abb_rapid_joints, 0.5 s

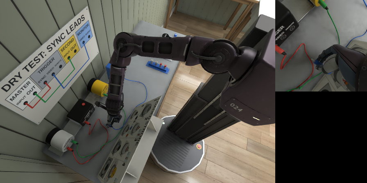R joints 32 76 -86 89 -114 31 18, 336 -431 835, 70 10 -71, -70 -12 -71, 8, tips 12 28 104, 20 48 105, 6 49 105, -9 36 47, -18 35 43. Torso joints 818. Base. Camera 467 -197 1644, -43 -25 -87, -57 82 5
MoveAbsJ [31.9,75.9,-86.1,89.3,-114.1,30.6,17.8], vmax, fine, tool0;
g_MoveTo 7.5;
Set_thumb [11.7,28.4,104.1];
Set_index [20.4,48.0,105.1];
Set_middle [5.9,49.1,104.7];
Set_ring [-8.7,35.9,47.0];
Set_little [-18.3,34.7,42.7];
Set_torso [818.0];
Set_base [0.0,0.0,0.0];

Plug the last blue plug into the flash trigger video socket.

MoveAbsJ [31.7,75.0,-86.2,87.6,-113.3,30.2,16.6], vmax, fine, tool0;
g_MoveTo 0.0;
Set_thumb [15.7,47.4,96.1];
Set_index [18.3,38.7,101.2];
Set_middle [4.4,40.4,100.5];
Set_ring [-8.9,35.3,46.8];
Set_little [-18.0,34.7,42.6];
